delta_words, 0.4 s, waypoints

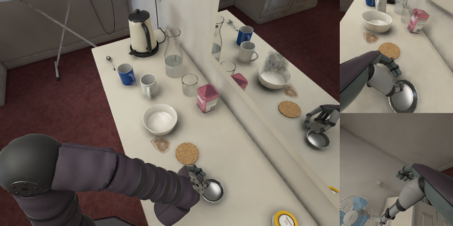R 55 625 -619, 84 -9 53, 54 12 -83, 114, tips 15 -24 137, 21 109 141, 4 109 141, -13 110 136, -28 111 118. L 94 768 231, 71 70 12, 43 -29 -86, 20, tips 16 -25 139, 23 -60 140, 6 -61 140, -8 -32 70, -23 -32 62. Camera 796, -4 82 58, 100 5 0

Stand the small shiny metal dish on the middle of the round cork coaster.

R left 1 tipaway 0 L right 5 down 12 tipaway 0 open 4t500503501i500498501m500499501r500500501l500500501
